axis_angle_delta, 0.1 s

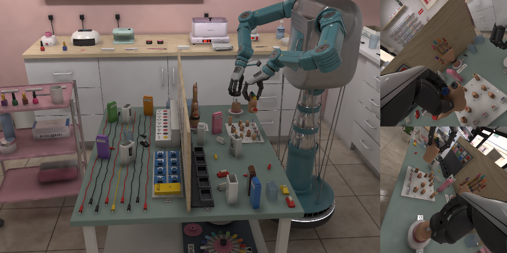R 407 -6 126, -1 0 -100, 62 78 -1, 44, tips 15 17 125, 21 75 125, 4 76 125. L 377 253 203, 0 0 -100, -100 0 0, 24, tips 15 -25 124, 22 -64 125, 4 -64 125. Base. Camera 765 1960 921, -5 -89 -45, -100 5 0

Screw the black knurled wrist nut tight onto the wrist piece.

right position: -0.2 -0.1 -0.5; rotation: -0.79 -0.62 -0.05 0.5; gripper: 2.9; thumb: 0.1 0.8 -0.1; index: -0.1 -0.5 -0.1; middle: 0.0 -0.3 0.0
left position: 0.0 0.0 0.1; gripper: 1.0; thumb: 0.1 -2.0 -0.6; index: -0.1 1.0 -0.3; middle: 0.0 1.0 -0.4
